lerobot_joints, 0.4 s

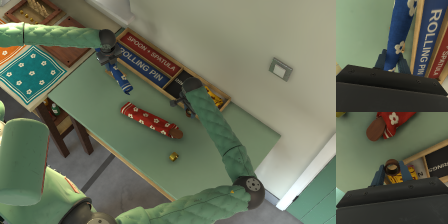R joints 72 32 -89 95 74 -83 80, 784 -62 98, -1 0 -100, 27 96 0, 39. L joints 72 60 -90 103 77 -77 -64, 738 379 99, 0 -1 -100, 95 -31 0, 30. Torso joints 735. Base. Camera 16 -562 1809, 36 30 -88, 64 -77 0
{"right_j1.pos": 72.4, "right_j2.pos": 31.6, "right_j3.pos": -88.6, "right_j4.pos": 95.1, "right_j5.pos": 74.3, "right_j6.pos": -83.4, "right_j7.pos": 79.7, "right_grip.pos": 35, "left_j1.pos": 72.3, "left_j2.pos": 60.2, "left_j3.pos": -90.0, "left_j4.pos": 103.5, "left_j5.pos": 77.4, "left_j6.pos": -76.6, "left_j7.pos": -63.5, "left_grip.pos": 27, "t1.pos": 734.9, "forward.pos": 0.0, "left.pos": 0.0, "turn_left.pos": 0.0}

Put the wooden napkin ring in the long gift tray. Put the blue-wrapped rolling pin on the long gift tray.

{"right_j1.pos": 73.8, "right_j2.pos": 24.0, "right_j3.pos": -88.7, "right_j4.pos": 85.1, "right_j5.pos": 75.4, "right_j6.pos": -83.0, "right_j7.pos": 71.5, "right_grip.pos": 23, "left_j1.pos": 72.9, "left_j2.pos": 56.0, "left_j3.pos": -88.8, "left_j4.pos": 98.2, "left_j5.pos": 78.2, "left_j6.pos": -78.0, "left_j7.pos": -59.1, "left_grip.pos": 18, "t1.pos": 734.8, "forward.pos": 0.0, "left.pos": 0.0, "turn_left.pos": 0.0}
